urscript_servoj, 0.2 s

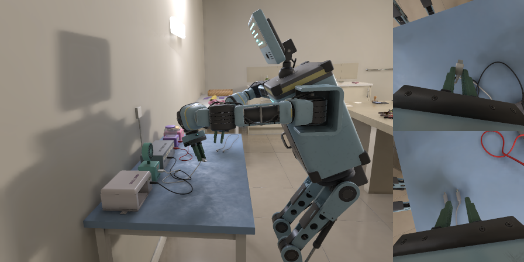R joints 126 75 -123 112 -64 45 -59, 437 -302 58, 12 56 -82, 98 -21 0, 30. L joints 113 15 -98 75 102 -104 25, 495 111 98, -34 22 -91, 57 82 -1, 16. Torso joints 426. Base. Camera 352 1270 519, 13 -96 -24, -99 -13 -4
servoj([2.1911, 1.3137, -2.1469, 1.9591, -1.1169, 0.7824, -1.0329]) # right
rq_move(184) # right
servoj([1.9803, 0.2686, -1.7047, 1.3088, 1.7768, -1.8100, 0.4437]) # left
rq_move(218) # left
set_torso([0.426])
set_base([0.000, 0.000, 0.0000])

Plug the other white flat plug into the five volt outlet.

servoj([2.1927, 1.3153, -2.1465, 1.9609, -1.1178, 0.7835, -1.0319]) # right
servoj([2.0049, 0.2104, -1.7446, 1.2787, 1.7577, -1.8126, 0.2963]) # left
rq_move(255) # left
